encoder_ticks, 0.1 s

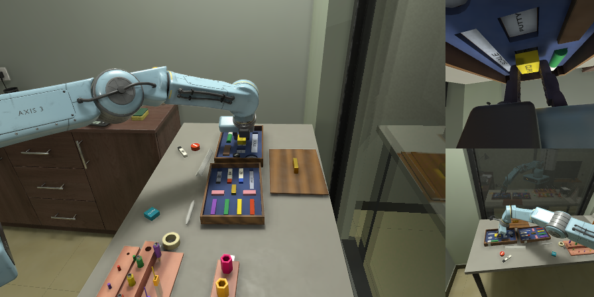R joints 2 86 -30 27 44 67 91, 849 -36 35, 38 33 -86, -66 75 0, 26. Torso joints 506. Camera 241 -637 486, 56 66 -50, 74 -67 -6
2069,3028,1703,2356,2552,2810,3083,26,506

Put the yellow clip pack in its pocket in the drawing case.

2072,3035,1704,2348,2552,2809,3085,22,506
